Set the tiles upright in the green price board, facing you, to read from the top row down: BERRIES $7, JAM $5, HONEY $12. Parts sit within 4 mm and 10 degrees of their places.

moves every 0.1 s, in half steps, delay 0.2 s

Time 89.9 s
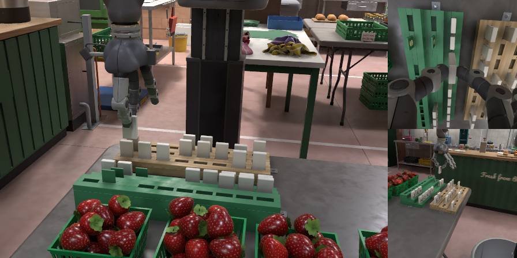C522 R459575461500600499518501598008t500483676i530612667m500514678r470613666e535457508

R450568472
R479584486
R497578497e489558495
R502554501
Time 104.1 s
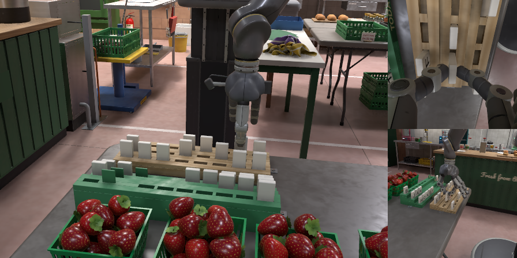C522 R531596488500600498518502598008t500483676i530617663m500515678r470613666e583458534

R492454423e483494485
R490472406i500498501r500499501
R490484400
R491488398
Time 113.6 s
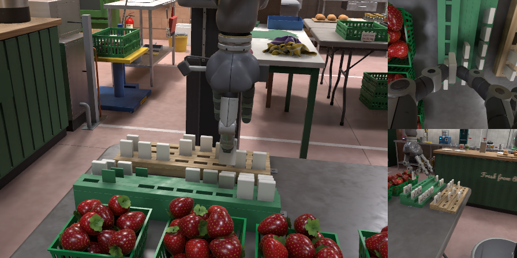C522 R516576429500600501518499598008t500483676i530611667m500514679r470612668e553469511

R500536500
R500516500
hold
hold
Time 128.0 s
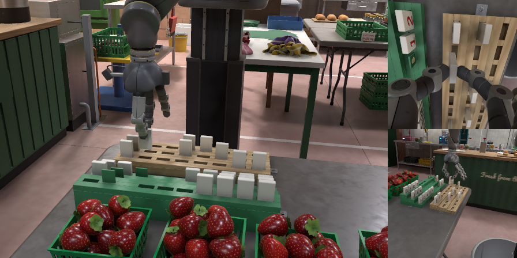C522 R469591482500600499518501598008t500484676i530614666m500515678r470612667e536454509

R546490407
R546492407
R546492409
R546492409e511538497
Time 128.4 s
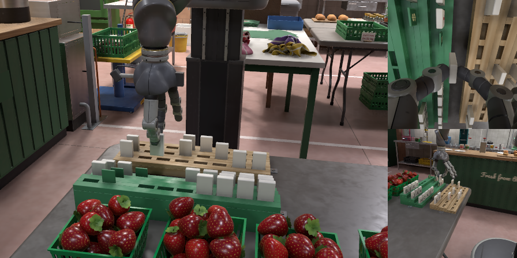C522 R480587461500600501518499598008t500484676i530611668m500515678r470611668e543460509

R546492409
R545494413
R535502427
R525510447
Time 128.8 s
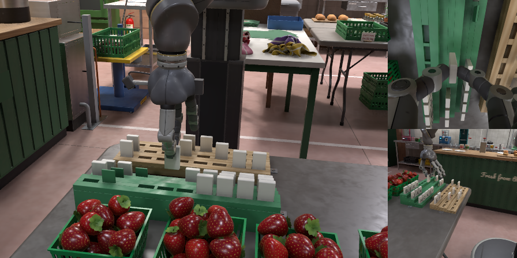C522 R490586441500600501518499598008t500484676i530611668m500515678r470611668e543469508

R514518473
R504522493
R500514500
R498504499
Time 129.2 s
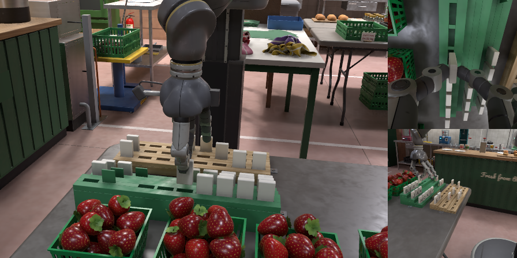C522 R495588431500600501518499598008t500484676i530611668m500515678r470611668e540475506

hold
hold
R500504500
R500508500
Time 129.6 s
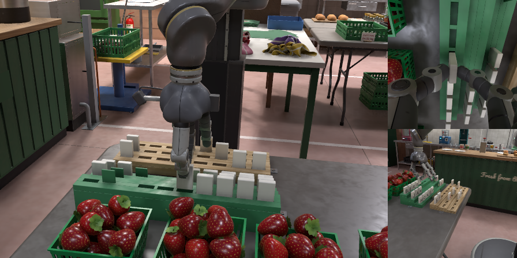C522 R494590431500600500518500598008t500484676i530611668m500515678r470611668e540476506

R500514500
R500516500
R500516500
R500512500
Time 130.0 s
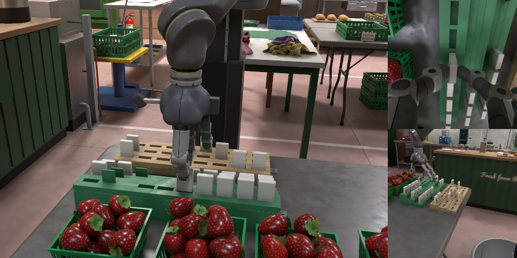C522 R495592431500600500518500598008t500484676i530611668m500515678r470611668e540478506

R500508500
hold
hold
Rt500503499m500496499
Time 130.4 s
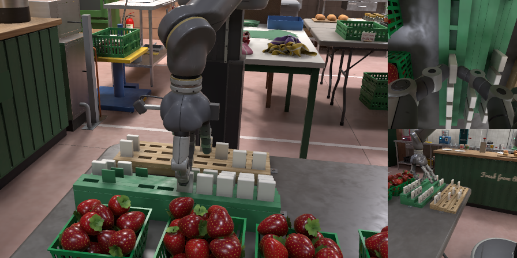C522 R495594431500600500518500598008t500484676i530611668m500515678r470611668e539479506

R500502500t500501500m500499500
R500500500t500499500m500501500
R499498502t500498500m500502500
R499488502t500496500m500503500
R499476502t500495500m500504500
R500458506t500495500i500503498m500503500r500503498
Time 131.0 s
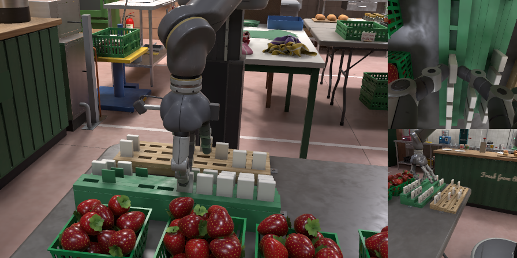C522 R495594431500600500518500598011t500483676i530611668m500517678r470611668e540478506

R504450518t500497500i500508494m500501500r500508494
R510462546i500511492r500510492
R514484576i500510492r500510492e552452522
R518504592e557458528
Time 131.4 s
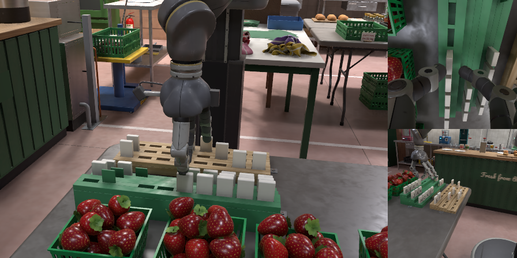C522 R495586433500600500518500598019t500478676i530613666m500520678r470614666e542472507

R519514596i500503497r500504497e548460528
R519518598i500502498r500502498e543466526
R519518598
R519518598
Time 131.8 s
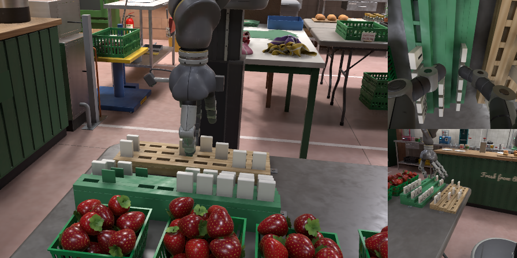C522 R499586451500600499518501598019t500478676i530623658m500520678r470624658e553461513

R519518596r500504496
R519518596r500505496
R517518598
R519518596e522486518
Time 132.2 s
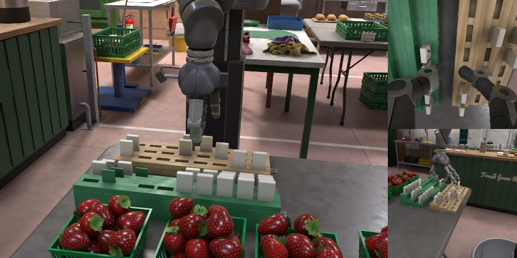C522 R503590473500600499518501598019t500478676i530624657m500520678r470620661e561454518

R517520596r500501499e522492516
R516524585e518500511
R514526572
R510524548
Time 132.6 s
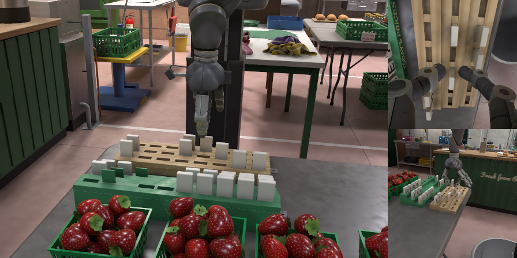C522 R507594497500600499518501598019t500478676i530624657m500520678r470625657e566450523

R504520524
R500512508
R499504502
hold
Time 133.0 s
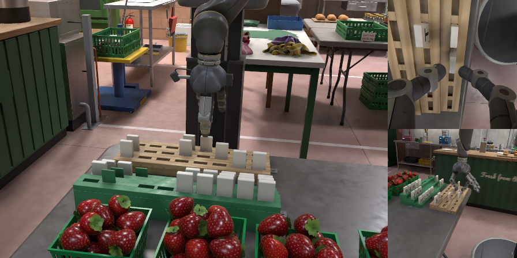C522 R509599506500600500518500598019t500478676i530624657m500520678r470625657e568453523

hold
R501514498
R501526498
R500528500
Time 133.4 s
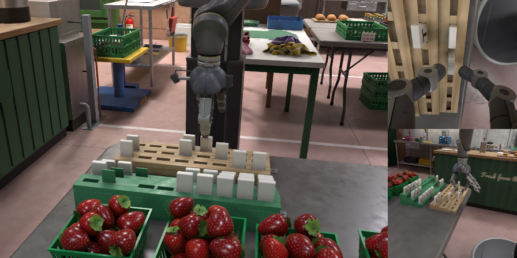C522 R509601506500600500518500598019t500478676i530624657m500520678r470625657e567454522

R499522502
R500514500
R500508500
hold
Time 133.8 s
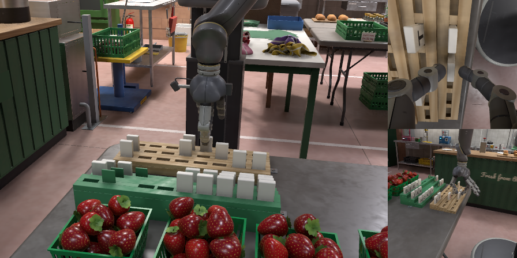C522 R509605506500600500518500598019t500478676i530624657m500520678r470625657e567458521

R500502500
hold
Rt500506500m500494500
hold
Rt500506499m500494499
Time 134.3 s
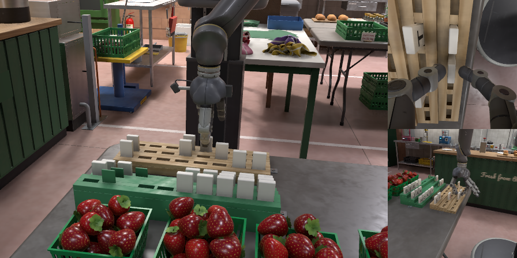C522 R509606505500600500518500598019t500478676i530624657m500520678r470625657e567459521

Rt500506499m500494499
Rt500503499m500496499r500499501
Rt500503499i500496504m500494498r500496503
R499494502i500494505r500494505
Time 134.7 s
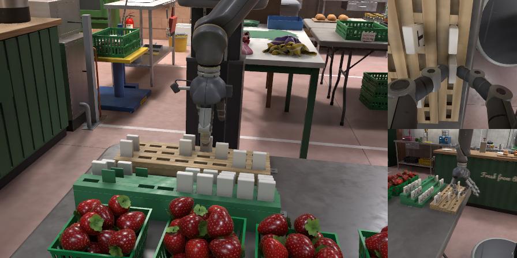C522 R509606506500600500518500598009t500483676i530624657m500515679r470625657e567459521

R499482502i500493506r500494505
R500462500i500493506r500492506
R501440498i500493505r500493505
R495432488
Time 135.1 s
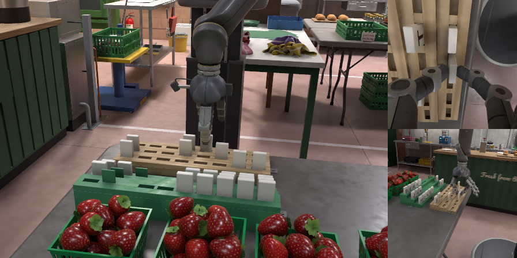C522 R509605506500600500518500598008t500483676i530619662m500515679r470620661e567457521

R489436466i500499500r500496503e492454514
R479448440i500498501
R472458422
R468464411
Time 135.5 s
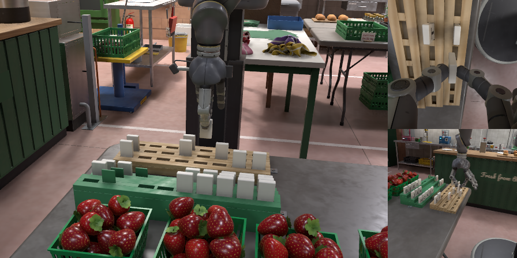C522 R508591502500600500518500598008t500483676i530612666m500515679r470613666e566445525

R467468408
R467470408
R469470407
R469470407
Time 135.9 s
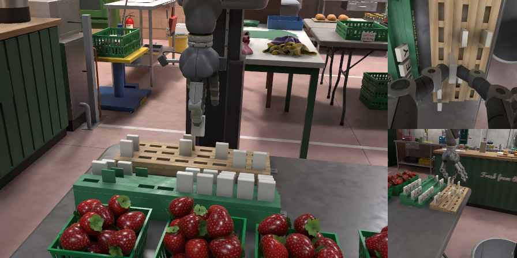C522 R501583484500600500518500598008t500483676i530611667m500515679r470611668e561444522

R467470408
R469470409
R469470409
R468474406e458536472
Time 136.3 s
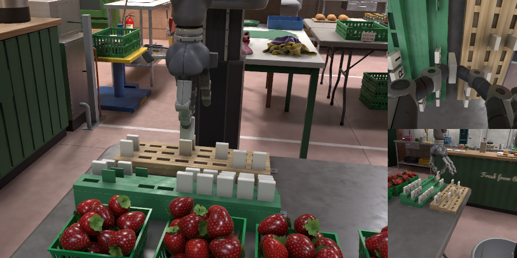C522 R494575461500600501518499598008t500483676i530611667m500515679r470611668e552450515

R468484406
R471508415
R479540434
R486566459
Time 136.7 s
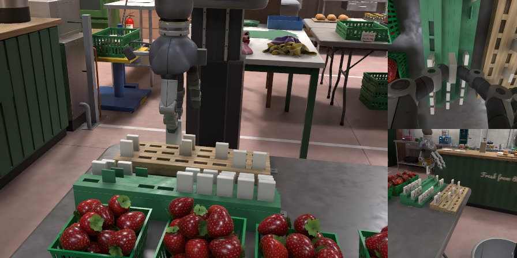C522 R488570443500600501518499598008t500483676i530611667m500515679r470611668e544457510

R495578482
R501570496
R501548502
R501526502
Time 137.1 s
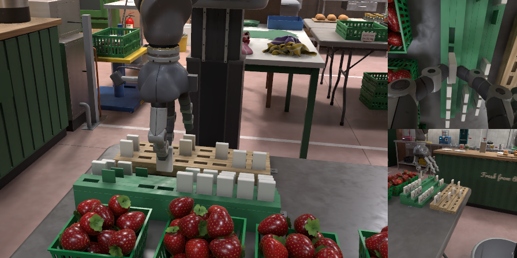C522 R484585433500600501518499598008t500483676i530611667m500515679r470611668e534473505

hold
hold
hold
R500500500
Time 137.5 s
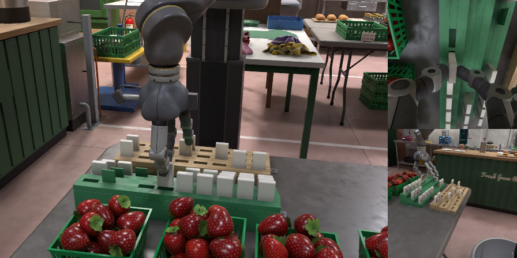C522 R484590433500600500518500598008t500483676i530611667m500515679r470611668e534474505

R500502500
R500506500
R500512500
R500516500
R499516502
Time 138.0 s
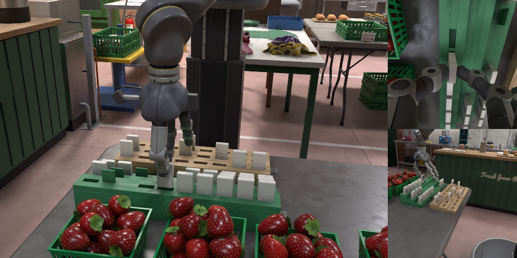C522 R484590433500600500518500598008t500483676i530611667m500515679r470611668e534475505

R500514500
R500510500
hold
hold
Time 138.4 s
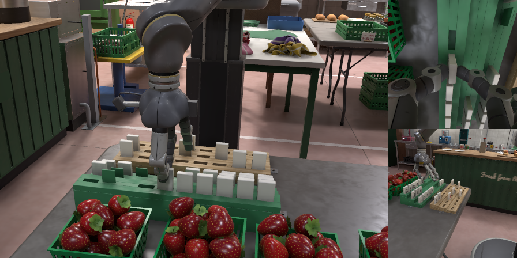C522 R484594433500600500518500598008t500483676i530611667m500515679r470611668e533477505

hold
R500500500t500502499m500497499
Rt500499500m500499500
Rt500498500m500502500
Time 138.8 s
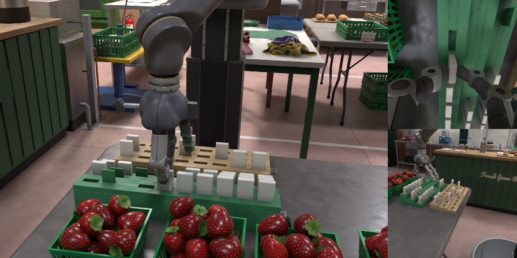C522 R484594433500600500518500598008t500483676i530611667m500515679r470611668e533477505

R500496500t500497500m500503500
R500486500t500496500m500504500
R502474501t500496500i500504497m500504500r500504497
R507460506i500509494r500509494
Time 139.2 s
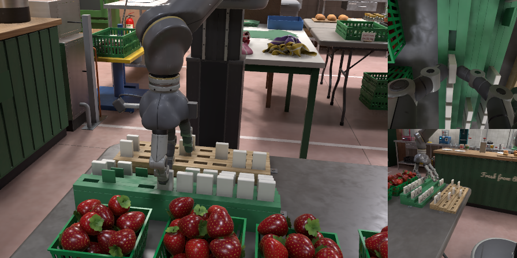C522 R484594433500600500518500598012t500481676i530611667m500516679r470611668e533477505

R517452513i500510492r500511492
R544464529t500500499i500508493m500500499r500509493
R568484548i500505495r500505495e574462526
R580504555i500504497r500503497e579474530
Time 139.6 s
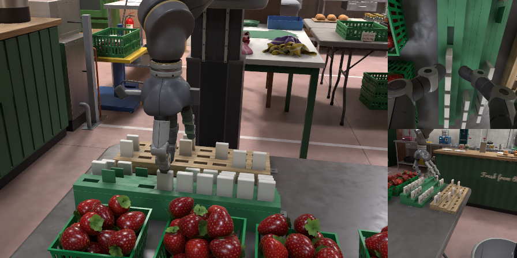C522 R486586434500600500518500598019t500478677i530619662m500520679r470618662e537471506

R584514558r500503497e575480531
R584518558r500503497e572482534
R584518558e569484537
R584520558r500503497e564488538
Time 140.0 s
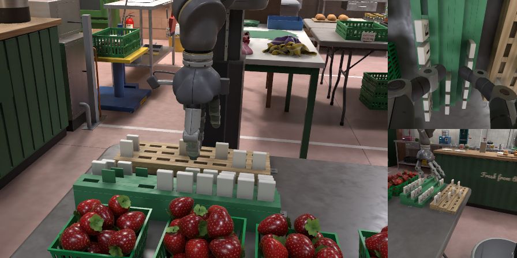C522 R502586445500600499518501598018t500478676i530625657m500519678r470621661e553463512

R584518558r500503497e563486542
R582518558r500503497e561490544
R582520558i500500499
R576518554r500503497
